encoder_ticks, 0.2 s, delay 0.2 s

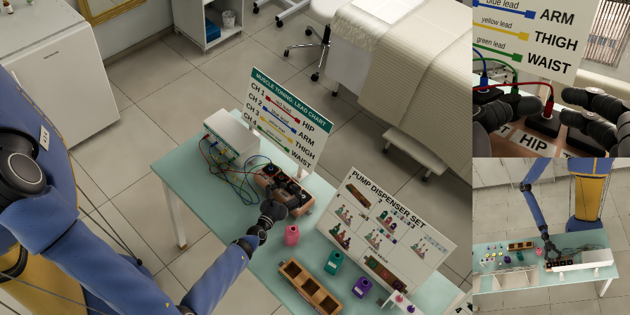R joints 32 40 -73 79 26 10 133, 909 -153 912, 82 57 -2, 56 -81 18, 21, tips 0 -22 158, 15 21 160, -15 21 160. Torso joints 932. Base. Camera 344 -920 2337, 24 55 -80, 92 -39 0
2412,2501,1223,2950,2348,2167,3564,21,0,-22,158,15,21,160,-15,21,160,932,0,0,2048

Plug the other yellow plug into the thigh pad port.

2473,2565,1145,3048,2292,2025,3387,21,0,-22,158,15,21,160,-15,21,160,932,0,0,2048
